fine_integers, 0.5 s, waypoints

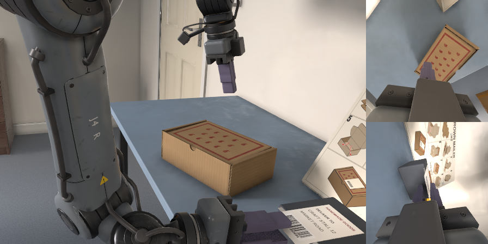R 225 -201 75, 100 1 -7, 7 0 100, 20. L 305 170 193, 26 0 -97, -68 -71 -18, 0. Base. Camera -43 -557 382, 29 90 -33, 96 -29 5
22522,-20141,7535,12503,12669,11812,1957,30508,16976,19331,-27916,11520,-3717,0,0,0,0

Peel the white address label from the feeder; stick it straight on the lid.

23558,-20083,7492,12528,12689,11798,0,30483,16963,19315,-27918,11521,-3714,0,10,15,5
